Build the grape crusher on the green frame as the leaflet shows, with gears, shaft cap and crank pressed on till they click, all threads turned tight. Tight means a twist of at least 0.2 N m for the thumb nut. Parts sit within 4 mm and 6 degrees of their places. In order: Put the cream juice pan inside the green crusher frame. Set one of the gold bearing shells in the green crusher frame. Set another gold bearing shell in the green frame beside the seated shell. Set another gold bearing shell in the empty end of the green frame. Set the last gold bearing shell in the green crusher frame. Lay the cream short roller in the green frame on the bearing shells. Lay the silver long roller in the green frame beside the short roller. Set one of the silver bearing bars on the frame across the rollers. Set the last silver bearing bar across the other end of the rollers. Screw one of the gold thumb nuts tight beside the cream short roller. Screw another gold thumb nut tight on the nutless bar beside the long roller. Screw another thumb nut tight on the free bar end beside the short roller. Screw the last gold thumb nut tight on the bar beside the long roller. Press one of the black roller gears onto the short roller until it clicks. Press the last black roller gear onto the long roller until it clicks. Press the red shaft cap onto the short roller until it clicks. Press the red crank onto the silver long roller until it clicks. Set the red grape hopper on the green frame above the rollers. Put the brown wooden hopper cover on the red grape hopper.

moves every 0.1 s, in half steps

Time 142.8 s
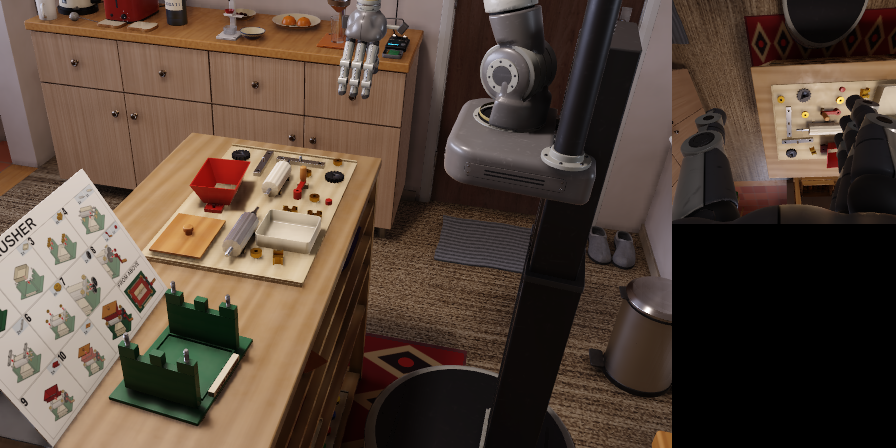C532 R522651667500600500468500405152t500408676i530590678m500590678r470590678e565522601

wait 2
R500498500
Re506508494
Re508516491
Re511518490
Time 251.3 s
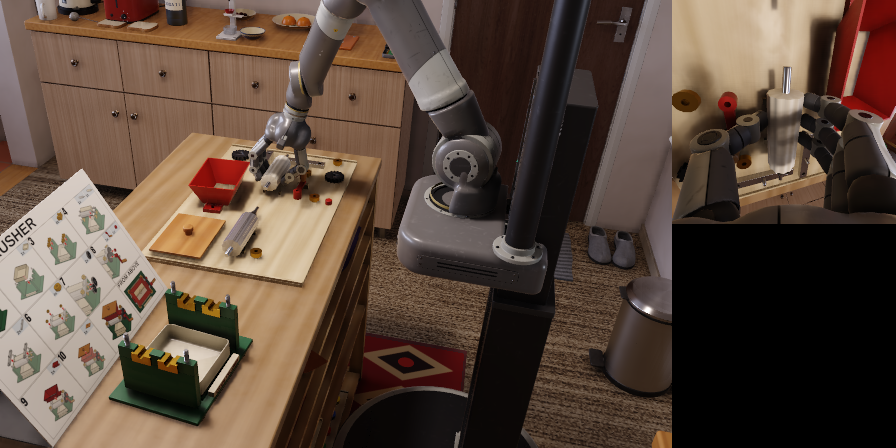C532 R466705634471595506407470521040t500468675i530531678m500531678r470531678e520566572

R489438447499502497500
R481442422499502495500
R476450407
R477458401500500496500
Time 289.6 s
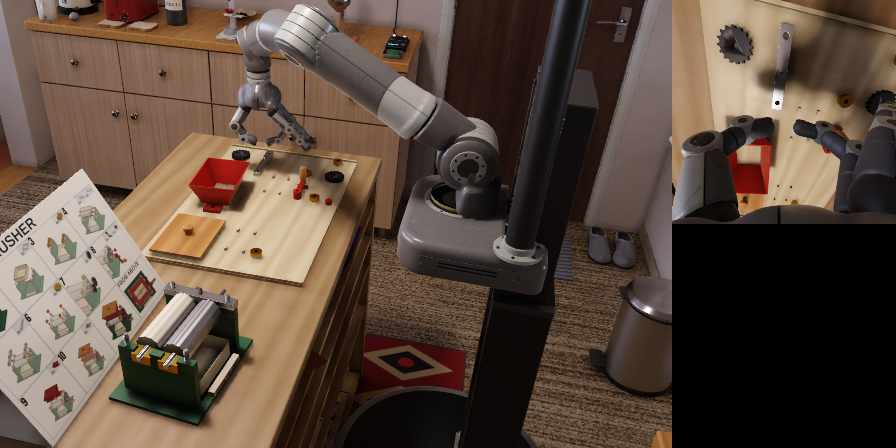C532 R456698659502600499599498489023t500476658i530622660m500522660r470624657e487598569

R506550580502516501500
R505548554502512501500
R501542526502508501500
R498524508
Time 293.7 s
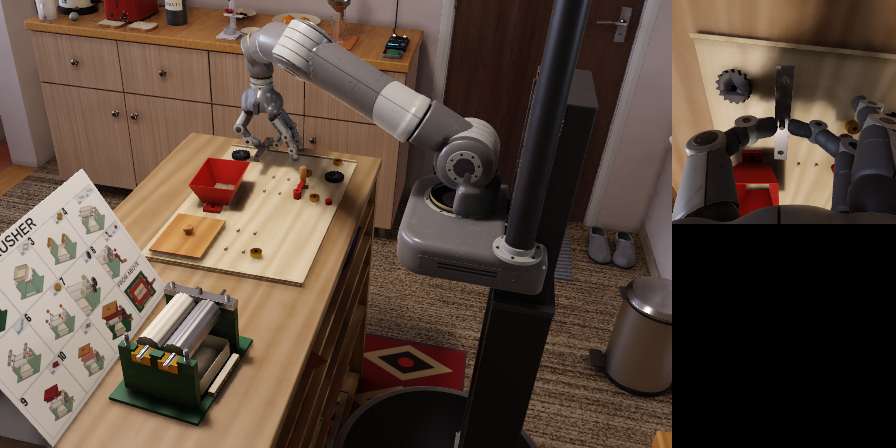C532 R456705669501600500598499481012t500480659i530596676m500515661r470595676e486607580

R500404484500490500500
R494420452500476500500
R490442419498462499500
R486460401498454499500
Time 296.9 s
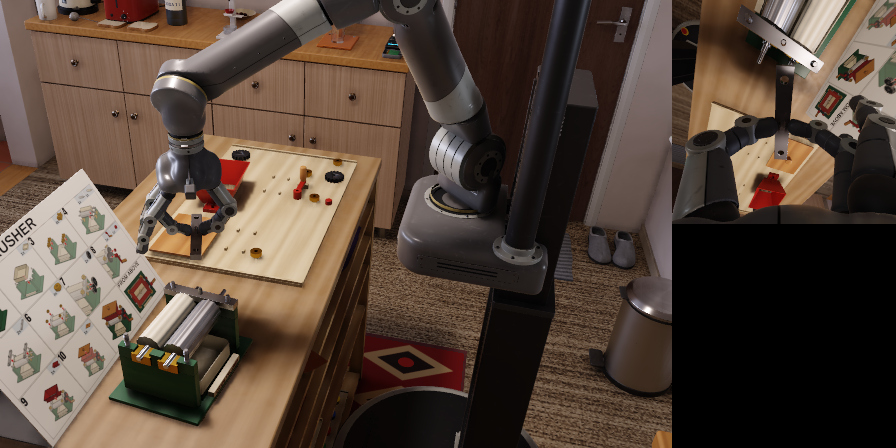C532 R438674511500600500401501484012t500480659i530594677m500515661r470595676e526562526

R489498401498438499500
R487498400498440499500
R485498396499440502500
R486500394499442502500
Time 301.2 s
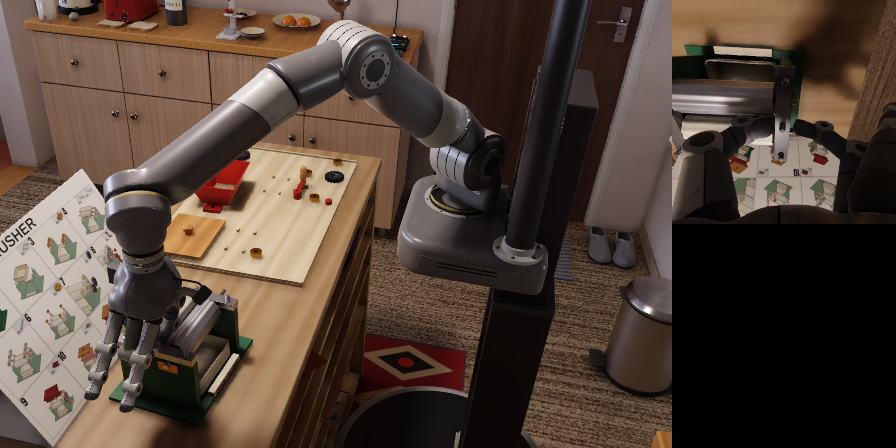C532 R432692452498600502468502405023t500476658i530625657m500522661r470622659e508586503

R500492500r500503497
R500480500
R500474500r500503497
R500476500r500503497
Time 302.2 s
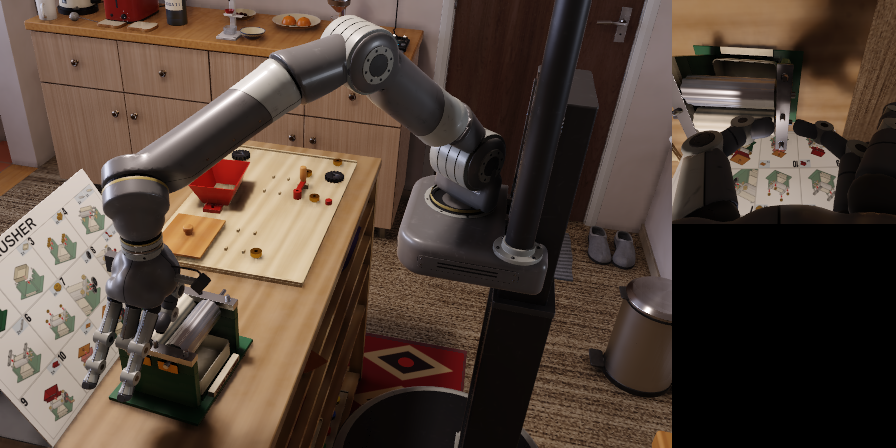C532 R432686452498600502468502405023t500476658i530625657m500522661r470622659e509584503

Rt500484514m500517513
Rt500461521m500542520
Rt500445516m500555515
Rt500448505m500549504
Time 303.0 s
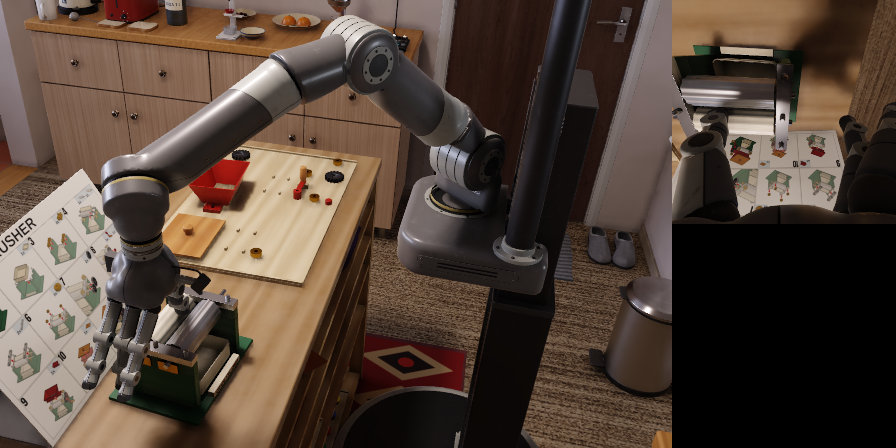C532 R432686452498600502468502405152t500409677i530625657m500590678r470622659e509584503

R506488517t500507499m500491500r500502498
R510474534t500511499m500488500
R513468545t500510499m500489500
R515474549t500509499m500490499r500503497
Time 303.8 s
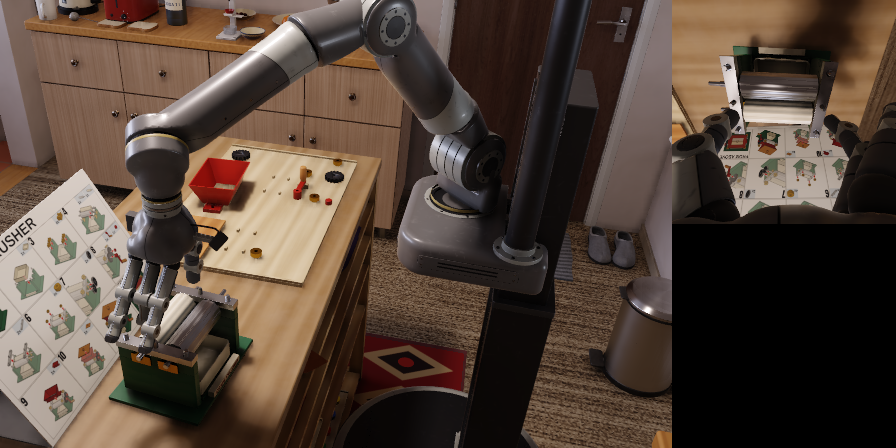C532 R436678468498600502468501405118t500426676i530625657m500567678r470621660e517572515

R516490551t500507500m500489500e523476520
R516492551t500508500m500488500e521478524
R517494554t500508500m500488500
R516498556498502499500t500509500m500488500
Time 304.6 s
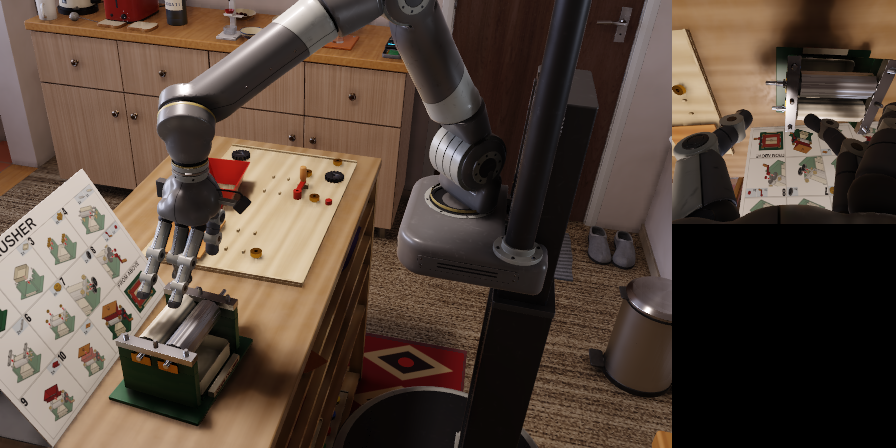C532 R443676491498600501467500406071t500444676i530625657m500538678r470621661e526562526

R517504554501502498500t500511500m500494500
R515506553t500511500m500495500
R516508551t500512500
R516508551t500512499
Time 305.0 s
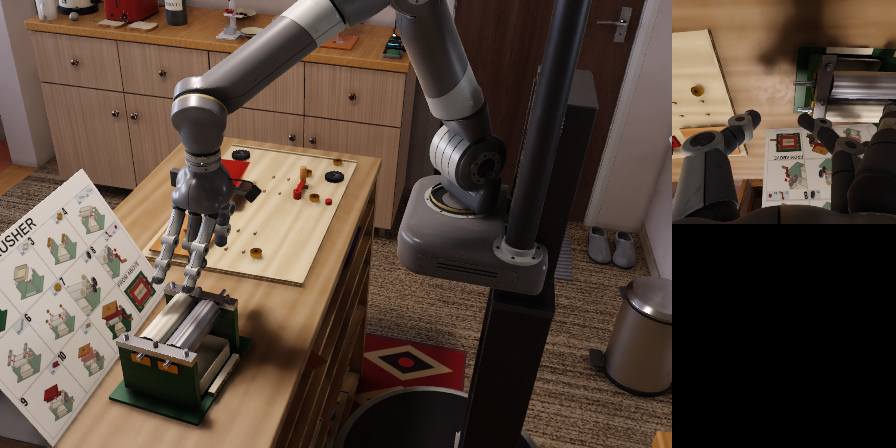C532 R446677503499600501466501406050t500456677i530625657m500529678r470621661e529560531

R515510553
R515512553500502500500t500504499i500498501m500493498r500503497
R515512553t500503500i500500499m500500499r500504496
R515512553t500505500i500501499m500501500
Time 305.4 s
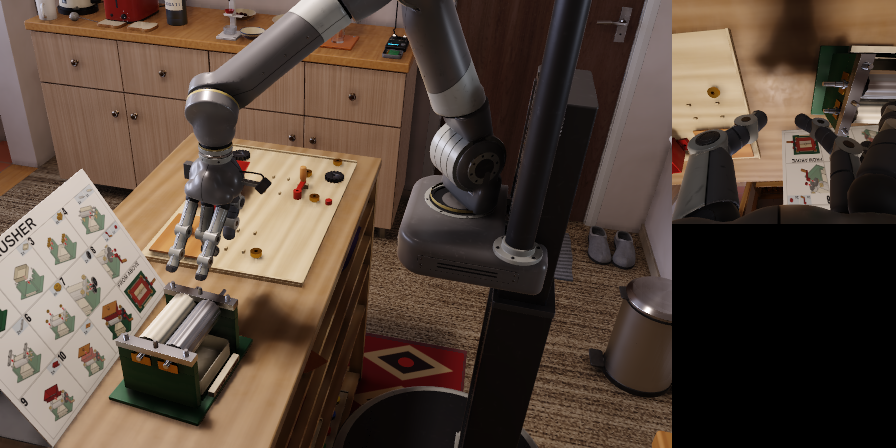C532 R450680517499600501465501406037t500465676i530623658m500525677r470620661e532558535

R514514550
R514516550498502499500t500505499i500498502m500492498r500503497
R516518551t500502500i500500501m500501500r500505496
R516518551
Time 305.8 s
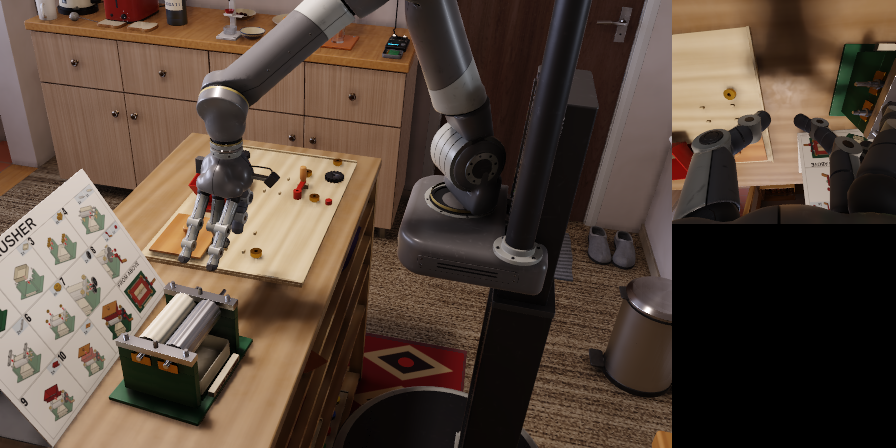C532 R453684528499600500465500406030t500470675i530624658m500523677r470620661e533557539

R515518549
R515520549m500502501
R513522549
R513524549501502498500
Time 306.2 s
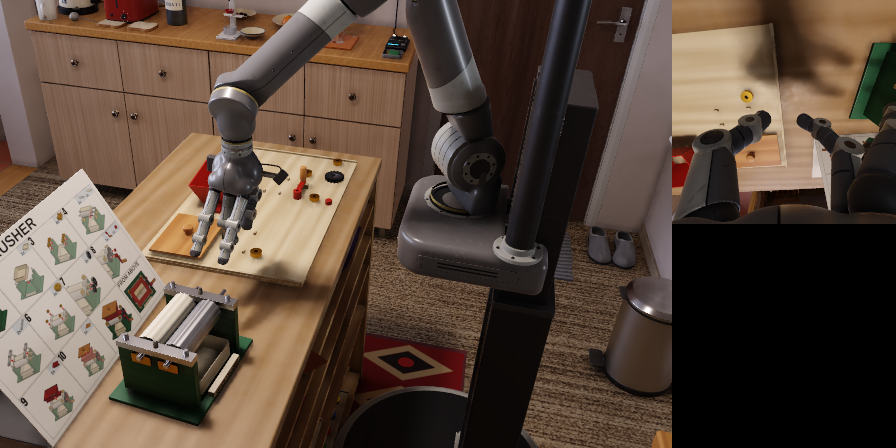C532 R456688538499600500465500406035t500470676i530625657m500528678r470623659e533556542

R515528546r500502498
R513530545e491504504
R514530543e488504505
R513532540500502500500r500503497e485506510
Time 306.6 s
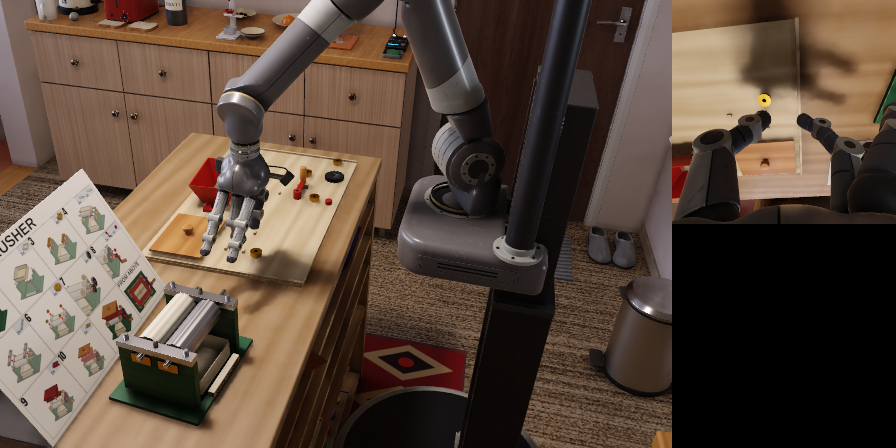C532 R459695549500600500464500407035t500470676i530625657m500528678r470623659e530558544

R510538538e479508511
R510542534e476510509
R507542523
R504536514
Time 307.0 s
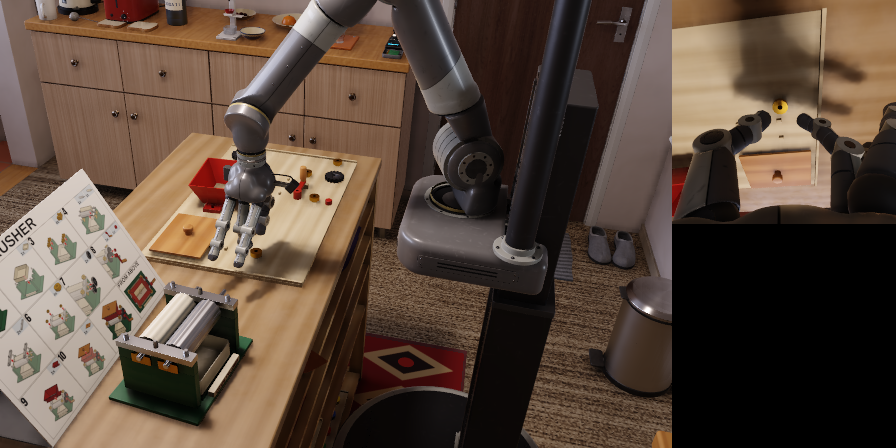C532 R461704557500600500463500407035t500470676i530625657m500528678r470623659e525560546

R502522508
hold
hold
hold
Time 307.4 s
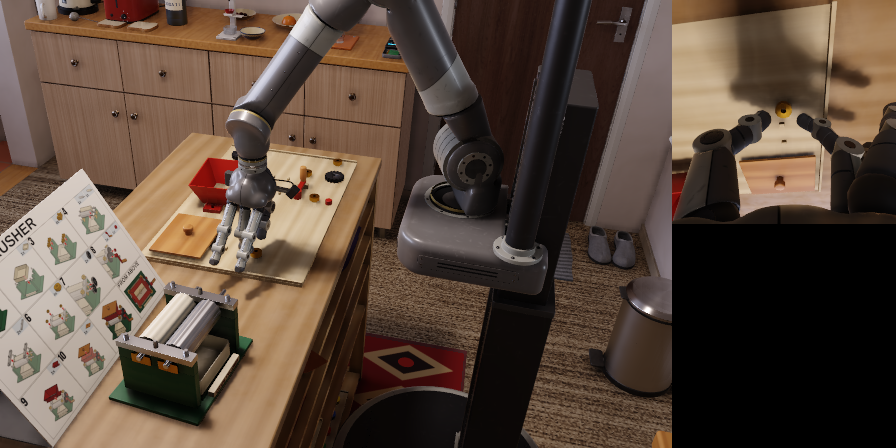C532 R461707558500600500463500407035t500470676i530625657m500528678r470623659e523561546

R501514498
R501530498
R500532500
R500526500
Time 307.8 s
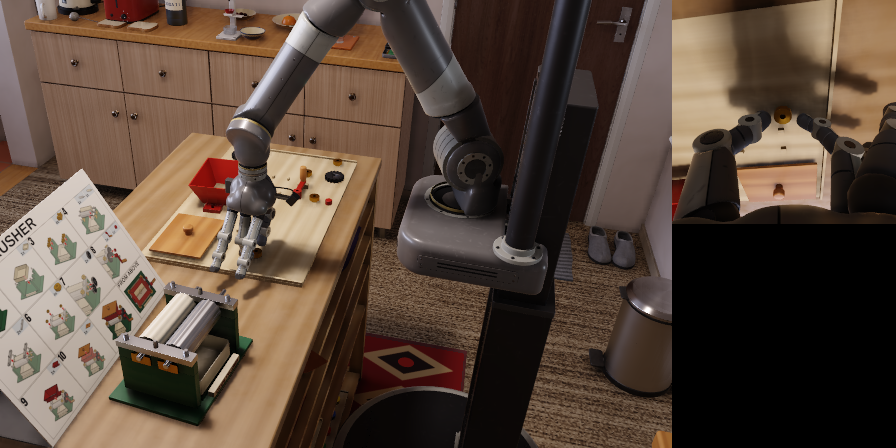C532 R461712557500600500463500407035t500470676i530625657m500528678r470623659e519563547

R502516501
hold
hold
Rt500505500m500495500r500502498
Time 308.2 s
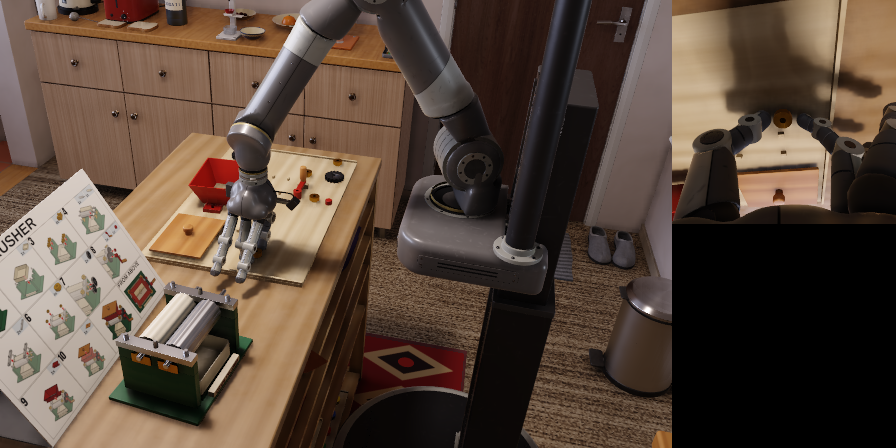C532 R461713557500600500463500407035t500470676i530625657m500528678r470623659e518564547

hold
Rm500495500
Rt500505500m500495500
Rm500495500
Rt500500501m500495500
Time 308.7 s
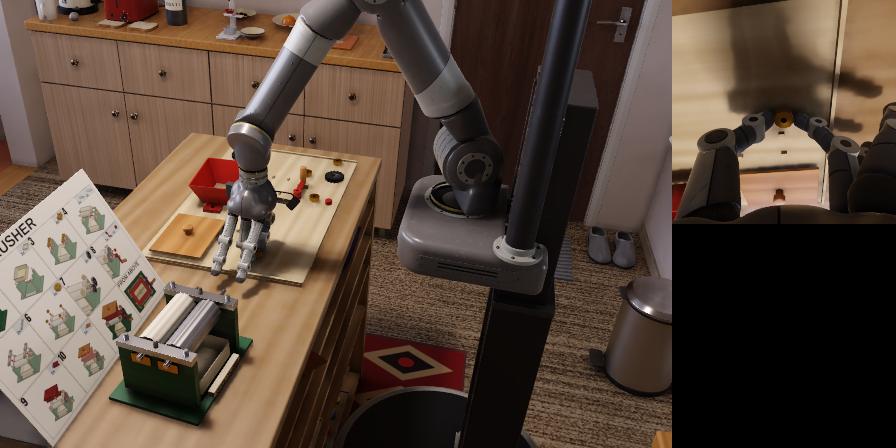C532 R461713558500600500463500407025t500475676i530625657m500523678r470622660e518564547

Rt500506498i500498502m500490496r500502498
Rt500513495i500493506m500480492r500498501
R500502500t500520492i500493506m500472487r500494504
Ri500492506r500493505
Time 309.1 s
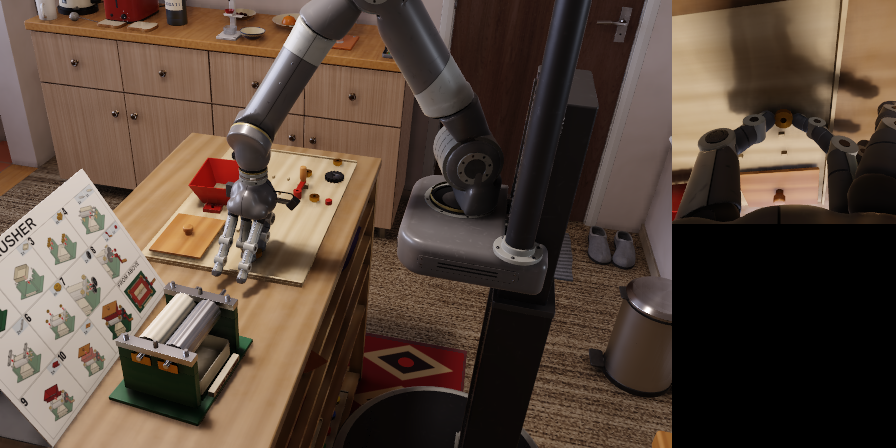C532 R461713558500600500463500407021t500476675i530619661m500520678r470616665e518564547

Ri500492506m500472488r500495504
Ri500492506r500498501
R500498500i500492505
R500496500i500492505r500499500
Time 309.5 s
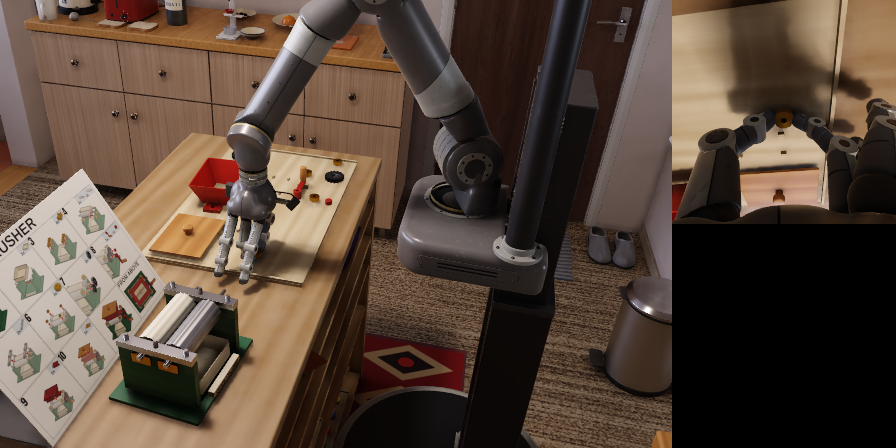C532 R461713557500600500463500407021t500477675i530610668m500520678r470608670e518564547

R500490500i500492505r500495503
R500484500i500492505r500493504
R500480500i500492504r500493504
R500480500
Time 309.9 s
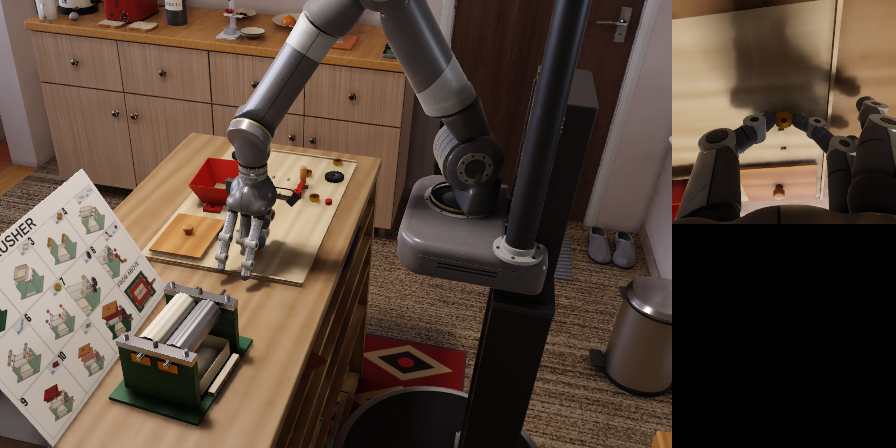C532 R461710557500600500463500407021t500477675i530600674m500520678r470602673e520562547

R500486500r500496502
R500494500i500497501
hold
Ri500498501r500498501
hold
Ri500512494r500511494
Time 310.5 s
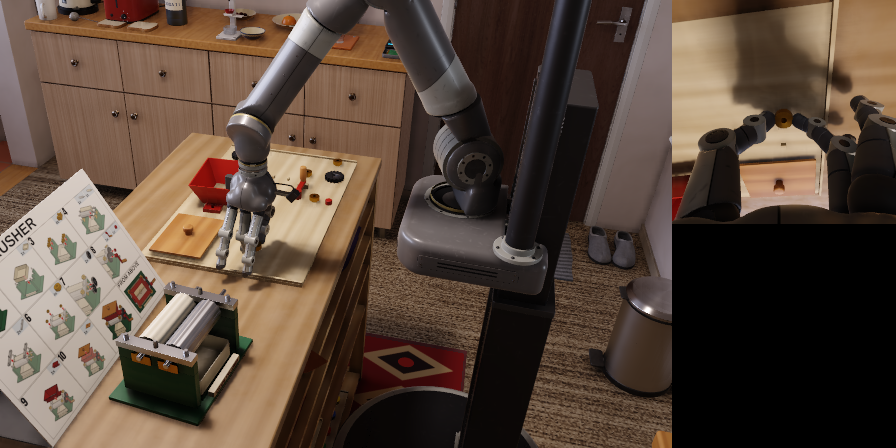C532 R461709557500600500463500407021t500477675i530595676m500520678r470598675e521562547

hold
Ri500511494r500511493
Ri500511493r500510493
Ri500511493r500510493
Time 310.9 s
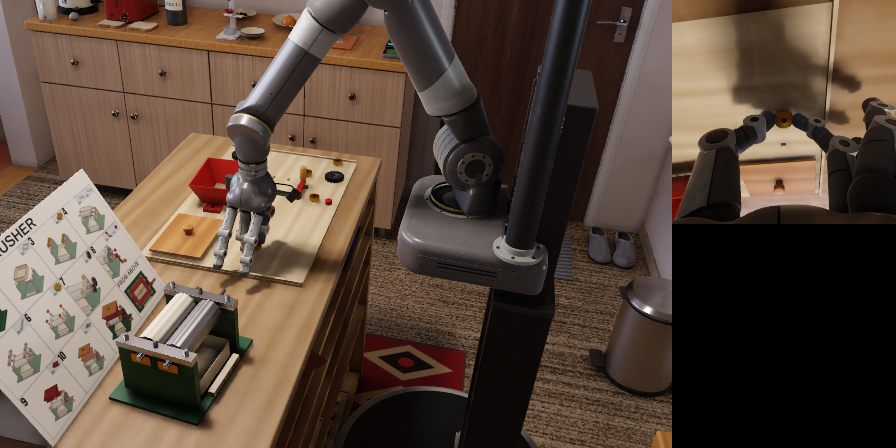C532 R461709557500600500463500407021t500477675i530609669m500520678r470611668e521562547

Ri500511492r500510492
Ri500510492r500508494
hold
hold
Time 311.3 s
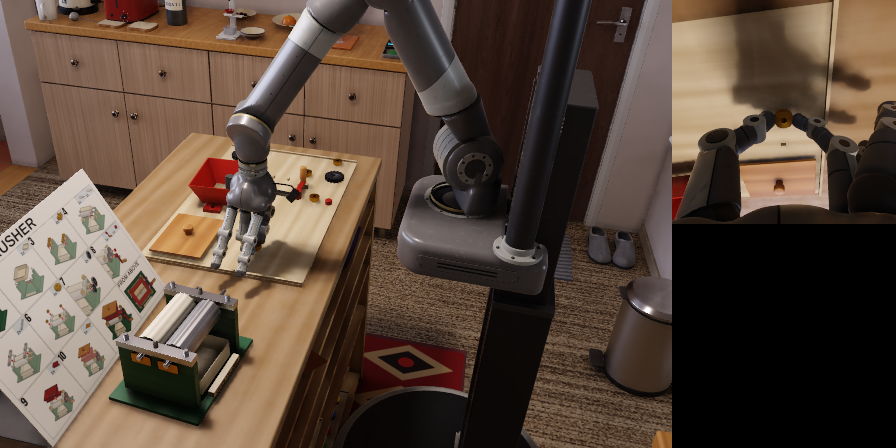C532 R461709557500600500463500407021t500477675i530622659m500520678r470620662e521562547

hold
R499474497500494500500
R496450491500486500500
R487434471500472500500
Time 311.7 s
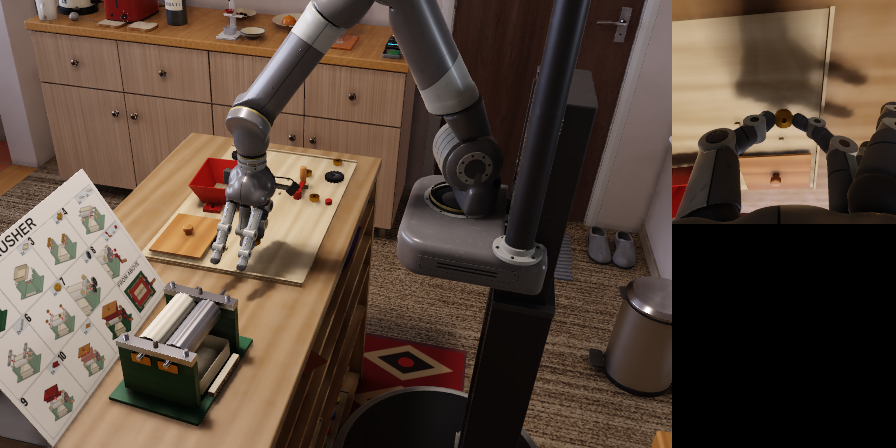C532 R461703556500600500468500405021t500477675i530623658m500520678r470621660e525560547

R477428452500460500500
R468434437500452500500
R464444428500446500500
R462456422501444498500
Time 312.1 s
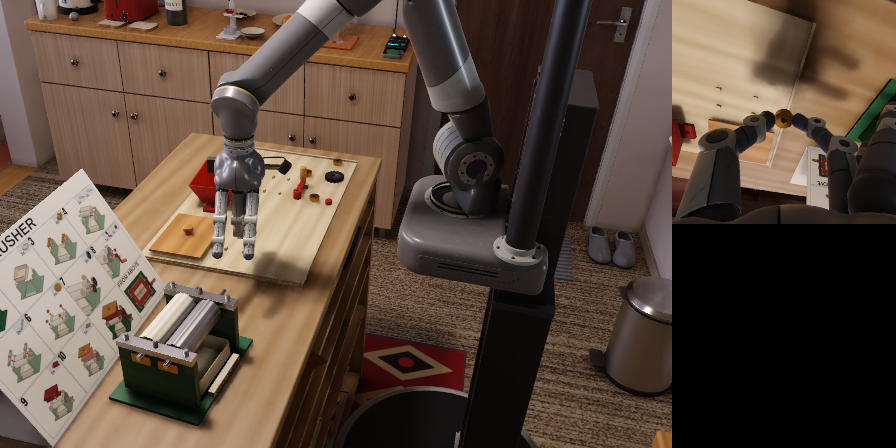C532 R455689543499600500504500400021t500477675i530623658m500520678r470621660e532557545

R462462422501444498500
R461468421498442499500
R461472421498442499500e479510481
R462476419500444500500
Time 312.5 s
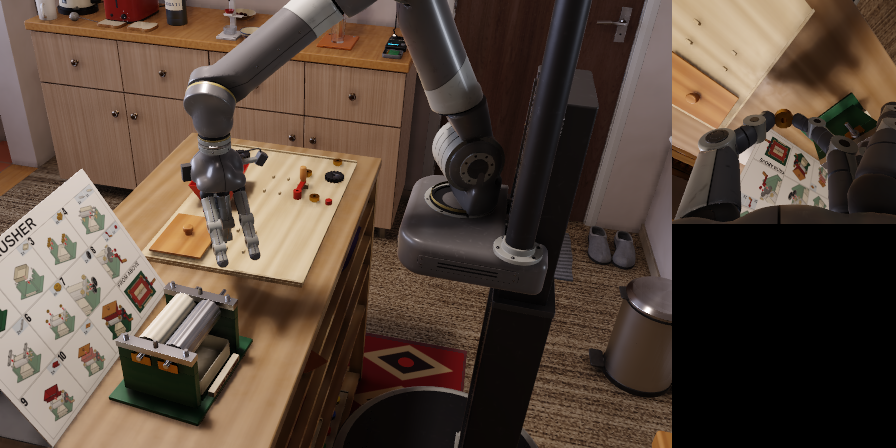C532 R447682528500600500542500409021t500477675i530623658m500520678r470621660e528559541

R459480416499444502500
R458484415499444502500
R458488415500446500500
R458496415500452500500
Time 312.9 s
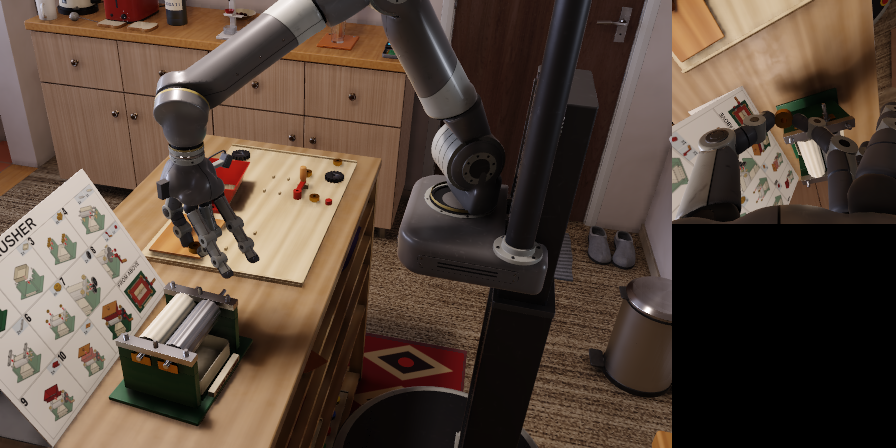C532 R438677506500600500580500440021t500477675i530623658m500520678r470621660e520563536

R462504419499458502500
R473514440499468502500
R482520464499480502500
R490514485
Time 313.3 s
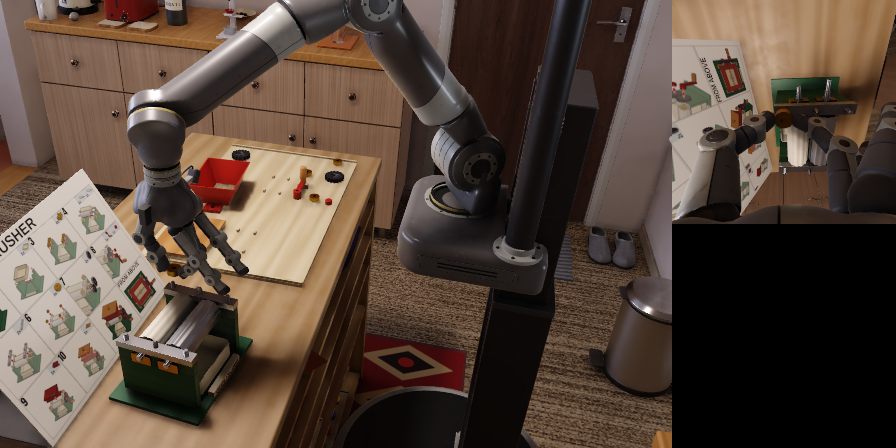C532 R431680492500600501592500462021t500477675i530623658m500520678r470621660e512570532

hold
hold
R502498501
R500500500498498499500
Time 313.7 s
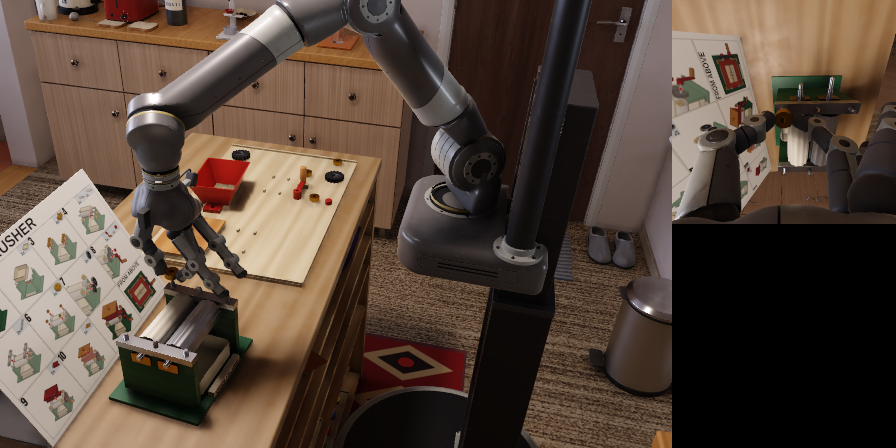C532 R431681492499600500593501462021t500477675i530623658m500520678r470621660e511570532

R500500500500488500500
R502502501500478500500
R502502501500472500500
R500502500500472500500
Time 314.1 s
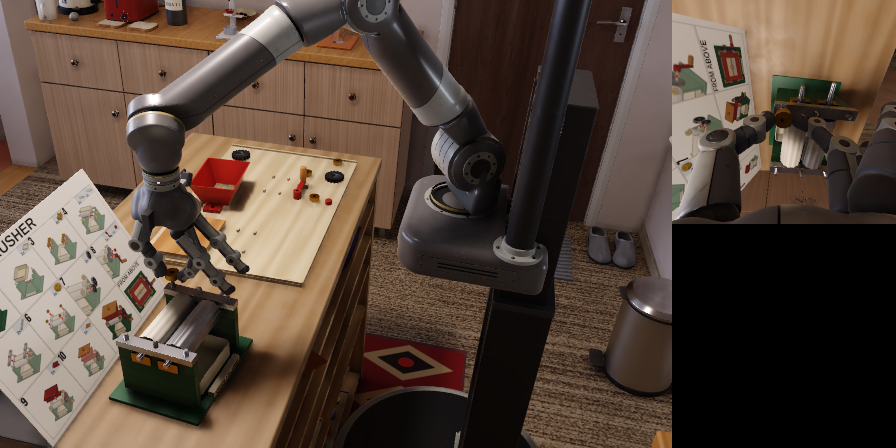C532 R431681492500600500597500476021t500477675i530623658m500520678r470621660e511570533

R500504500500474500500
R502508501500478500500
R502512501500488500500
R500516500e497504494
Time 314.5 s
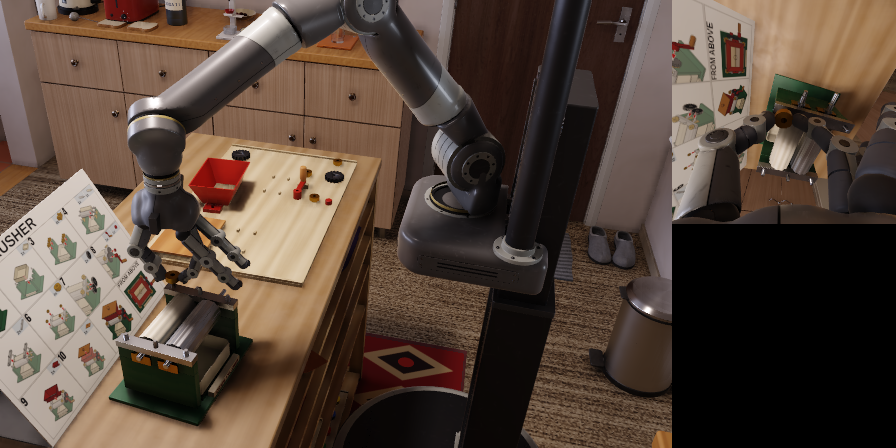C532 R431683492500600500600500492021t500477675i530623658m500520678r470621660e510571534

R500512500
hold
hold
R500500500500528500500
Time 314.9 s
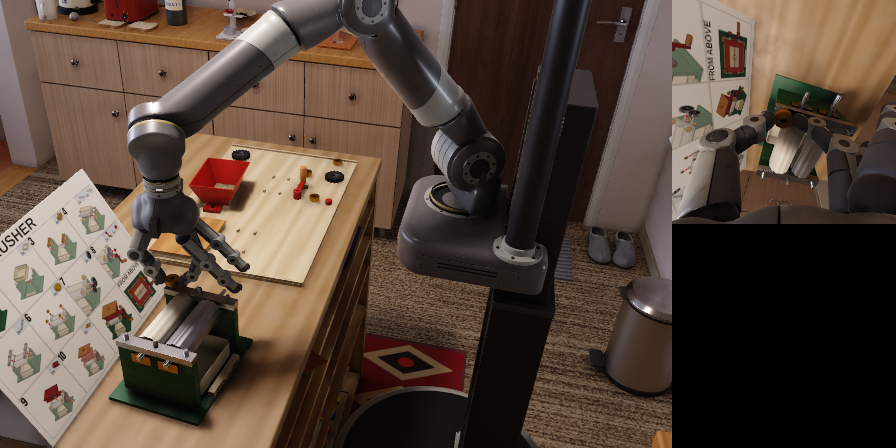C532 R431684492500600500600500492021t500476675i530623658m500520678r470621660e510571533

R501500498500560500500
R501500498500582500500
R500500500500596500500
R500500500500604500500
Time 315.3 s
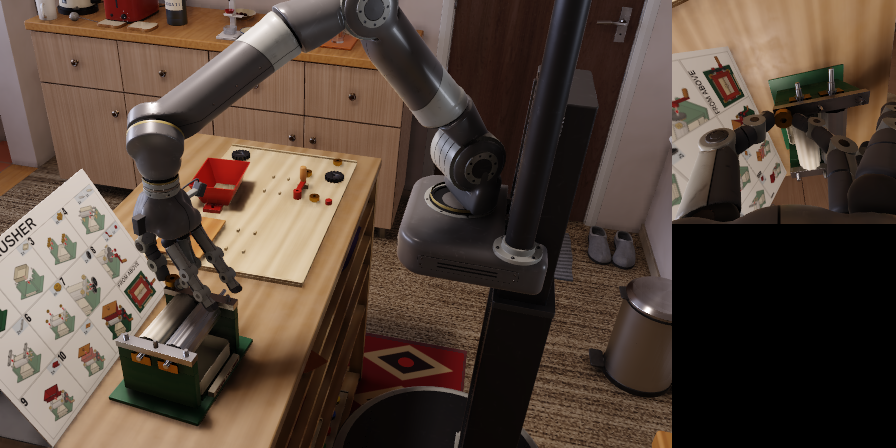C532 R431684492500600500584500445020t500476675i530623658m500520678r470621660e511571529

R500500500500606500500e510498471
R500500500500606500500
R500500500500604500500
R500500500500604500500
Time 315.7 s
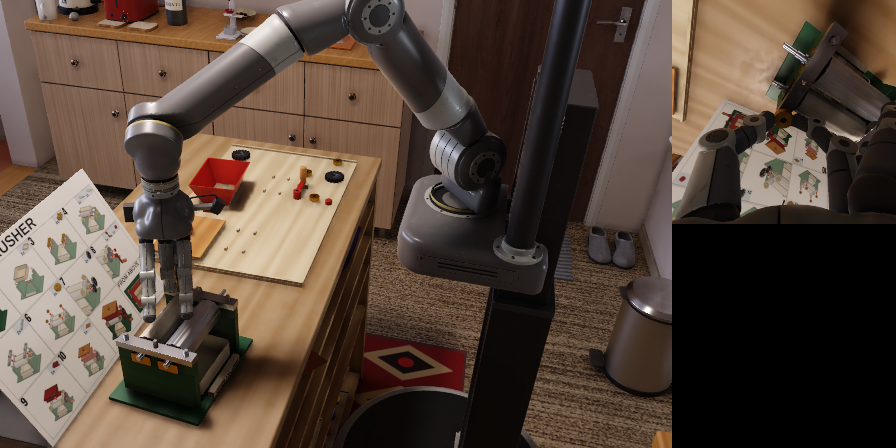C532 R431684492500600500507500400020t500476675i530623658m500520678r470621660e513571524

R500500500500606500500
R500500500500604500500e511504469
R500500500500604500500
R500500500500604500500
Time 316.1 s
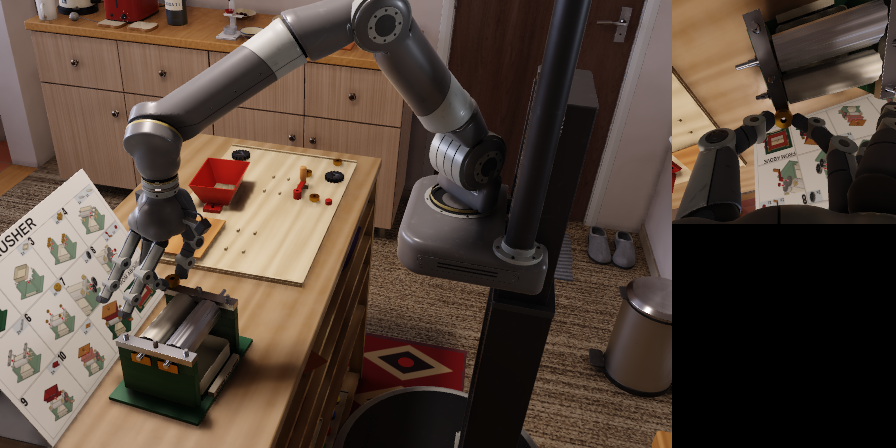C532 R430684492500600500440500420020t500476675i530623658m500520678r470621660e515572517

R499500502500604500500
R499500502500606500500
R500500500500608500500
R502500501500610500500e512510463
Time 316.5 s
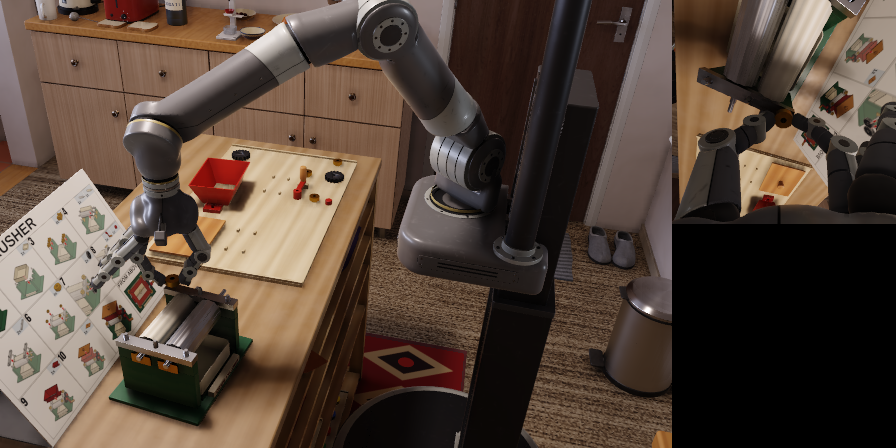C532 R431684492500600500401500490020t500476675i530623658m500520678r470621660e517572512

R501500503500610500500
R502500501500610500500
R502500501500610500500
R502500501501610498500
